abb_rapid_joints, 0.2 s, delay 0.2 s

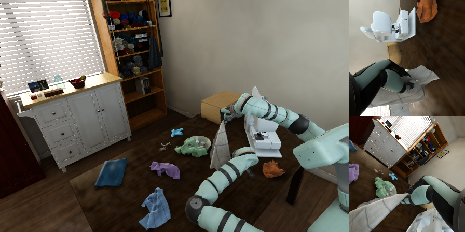R joints 130 32 -56 70 100 -131 113, 659 -3 356, 21 -4 -98, 96 -19 21, 0, tips 12 35 106, 15 42 105, 4 37 105. L joints 100 47 -56 115 76 -97 40, 600 18 161, 56 28 -78, -45 89 0, 0, tips 12 -33 104, 17 -44 104, 4 -43 103. Torso joints 78. Base. Camera 84 600 845, 77 -44 -47, -54 -84 -8
T_ROB_R: MoveAbsJ [130.3,32.3,-55.5,70.4,99.8,-130.5,113.1], vmax, fine, tool0;
T_ROB_R: g_MoveTo 0.0;
T_ROB_R: Set_thumb [12.4,35.2,105.6];
T_ROB_R: Set_index [14.8,41.7,105.1];
T_ROB_R: Set_middle [4.5,37.3,104.6];
T_ROB_L: MoveAbsJ [100.4,46.8,-56.4,114.8,75.9,-96.7,40.5], vmax, fine, tool0;
T_ROB_L: g_MoveTo 0.0;
T_ROB_L: Set_thumb [12.1,-33.2,104.2];
T_ROB_L: Set_index [17.5,-43.9,104.2];
T_ROB_L: Set_middle [4.0,-42.9,102.5];
Set_torso [78.4];
Set_base [0.0,0.0,0.0];

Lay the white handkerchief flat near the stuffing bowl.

T_ROB_R: MoveAbsJ [126.5,36.7,-53.2,77.9,98.5,-127.6,108.8], vmax, fine, tool0;
T_ROB_R: Set_thumb [14.0,53.2,98.9];
T_ROB_R: Set_index [16.2,30.0,100.5];
T_ROB_R: Set_middle [4.3,33.4,102.2];
T_ROB_L: MoveAbsJ [97.7,54.9,-51.1,117.9,85.3,-90.9,33.2], vmax, fine, tool0;
T_ROB_L: Set_thumb [13.5,-36.1,103.4];
T_ROB_L: Set_index [17.0,-41.6,103.3];
T_ROB_L: Set_middle [4.1,-42.6,102.3];
Set_base [0.1,-0.1,0.0];
